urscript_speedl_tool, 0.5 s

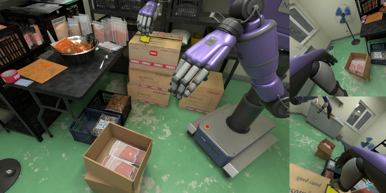R 55 499 1404, -4 99 -12, -42 -12 -90, 70, tips 26 34 218, 37 130 219, 7 130 219, -22 131 213, -48 134 191. L 224 425 562, 0 100 0, 87 0 50, 168, tips 26 19 216, 37 -182 218, 7 -183 219, -22 -184 213, -49 -181 180. Camera 1402, 2 68 74, 100 -3 0

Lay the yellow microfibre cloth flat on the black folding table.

speedl(in_tool([-0.037, -0.051, 0.050, -0.03, 0.00, -0.16]), a=5) # right
rq_move(148) # right
set_thumb([0.000, 0.000, 0.000]) # right
set_index([0.000, 0.000, 0.000]) # right
set_middle([0.000, 0.000, 0.000]) # right
set_ring([0.000, 0.000, 0.000]) # right
set_little([0.000, 0.000, 0.000]) # right
speedl(in_tool([0.000, 0.000, 0.000, 0.00, 0.00, 0.00]), a=5) # left
rq_move(0) # left
set_thumb([0.000, 0.000, 0.000]) # left
set_index([0.000, 0.000, 0.000]) # left
set_middle([0.000, 0.000, 0.000]) # left
set_ring([0.000, 0.000, 0.000]) # left
set_little([0.000, 0.000, 0.000]) # left
